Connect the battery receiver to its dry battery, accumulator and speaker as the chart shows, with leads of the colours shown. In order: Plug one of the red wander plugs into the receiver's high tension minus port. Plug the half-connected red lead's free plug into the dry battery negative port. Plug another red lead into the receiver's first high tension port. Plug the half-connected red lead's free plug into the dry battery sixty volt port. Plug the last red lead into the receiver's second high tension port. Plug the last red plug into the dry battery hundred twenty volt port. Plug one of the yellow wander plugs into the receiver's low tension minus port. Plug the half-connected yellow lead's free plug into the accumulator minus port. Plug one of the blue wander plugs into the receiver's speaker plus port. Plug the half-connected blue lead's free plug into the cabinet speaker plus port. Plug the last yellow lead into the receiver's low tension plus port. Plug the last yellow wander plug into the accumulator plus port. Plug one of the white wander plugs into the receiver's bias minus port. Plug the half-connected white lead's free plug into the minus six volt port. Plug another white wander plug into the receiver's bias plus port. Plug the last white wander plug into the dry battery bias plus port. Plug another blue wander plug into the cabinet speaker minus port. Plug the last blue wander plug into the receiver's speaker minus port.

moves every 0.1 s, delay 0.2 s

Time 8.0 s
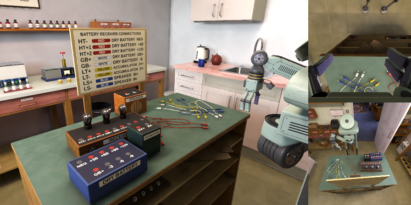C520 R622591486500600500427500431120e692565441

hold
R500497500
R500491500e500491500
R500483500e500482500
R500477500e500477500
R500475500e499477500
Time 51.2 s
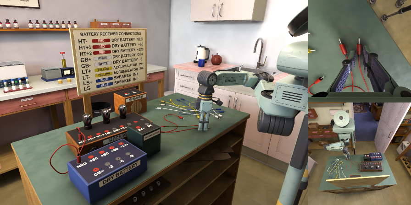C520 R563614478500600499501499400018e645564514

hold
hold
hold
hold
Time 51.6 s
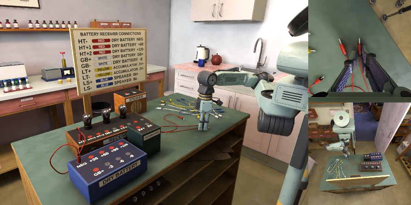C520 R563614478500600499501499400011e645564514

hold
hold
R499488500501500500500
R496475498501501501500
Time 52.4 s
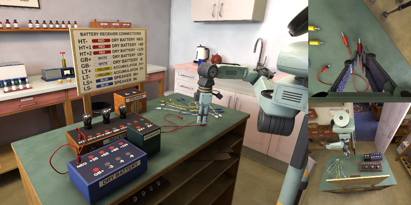C520 R556596476494600504497503400010e641555513

R465448488504507508500e472463489
R461452486504507508500e463473493
R452466483504507509500e451484496
R443482481504506509500e440495498
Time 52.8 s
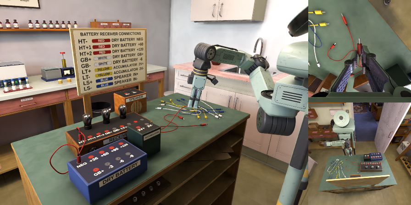C520 R543577471486598510487508401010e627540509

R440492481504506509500e438500496
R438496480504507509500e438503492
R438497479503506510500e441503487
R439497480503506510500e445504483
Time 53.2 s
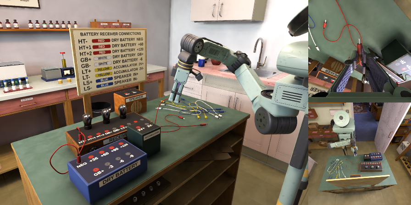C520 R518571463475595517476511404010e600539506

R439497480503506510500e449502479
R438497480503506510500e447508476
R438497479503506510500e450508473
R437498479503506510500e456503469
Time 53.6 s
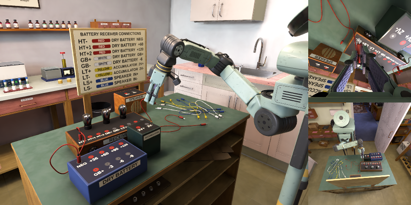C520 R491569454465591524466511407010e577540497

R437497480503505511500e456509467
R438497480503505511500e457514465
R439499480503505510500e463509462
R438498480503505511500e466505457
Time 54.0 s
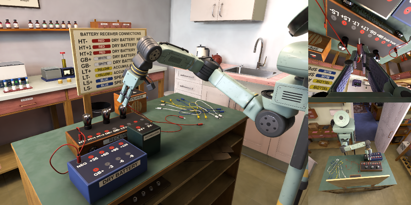C520 R464567445455584530457509410010e557544482

R438498480502505511500e469506454
R441502481502505511500e472509453
R450516483502505512500e477515464
R464532486502504512507e484520482
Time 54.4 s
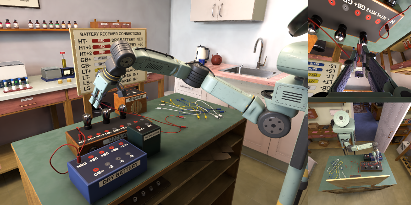C520 R438566436447576537448505415010e543546461

R485541490502503509500
R503542491
R511534493
R511525494500500500500
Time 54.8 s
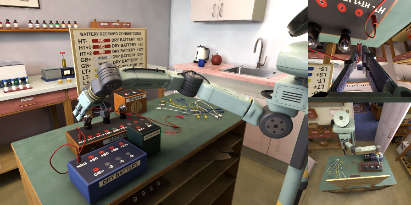C520 R431583430439568541444500417011e539554459

R506513497
R502505498
hold
hold
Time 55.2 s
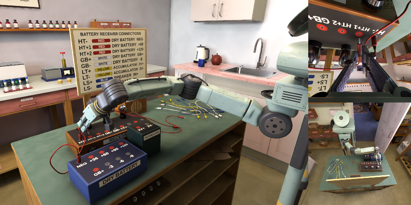C520 R433588429439568541444500417011e539557461

R500501500503500504500e502496502
R501502500506500509500
R503502500507500511500
R503502499507500510500
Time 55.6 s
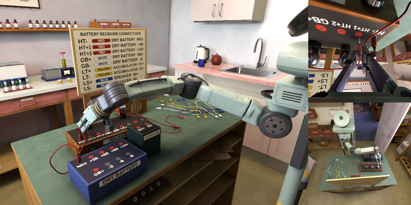C520 R433588428435562544444500417011e539556463

R502503498
R502504499501500501500
R502504499
R502503499
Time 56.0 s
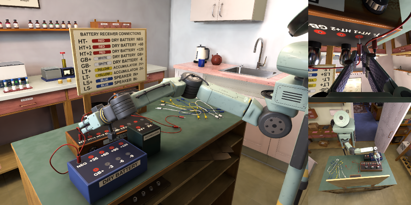C520 R435590428430553547444500417011e540557464

R501503499
R500503500
R500503500500500500500
hold
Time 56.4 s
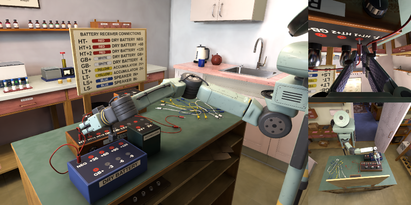C520 R435590428430553548444500417011e540557464

hold
R502502499
R504501497
R505500496497500495500
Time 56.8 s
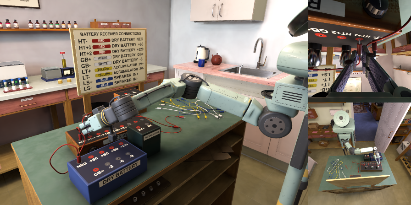C520 R435590428429552548444500417011e540557464

R505500497494500490500e500496497
R504501498492500487500e499497496
R504501498491500486500e498499495
R503501498490500485500
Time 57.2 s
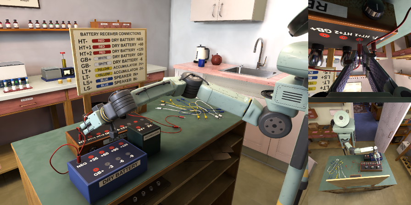C520 R437590426438566543443500417011e540556463

R502501499490500485500
R500501500490500485500
R499502501490500486490
R499506501494500491500
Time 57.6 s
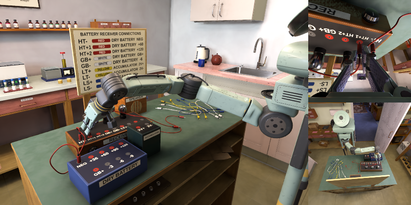C520 R437589426452582533443500418011e538557459

R499510501498500496500
hold
hold
hold
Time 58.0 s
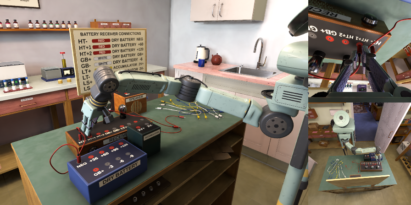C520 R437591426459587528443500418010e536558456

hold
R499511501498500497500
R498515502496500494500
R498517501
R499516501499500497500
hold
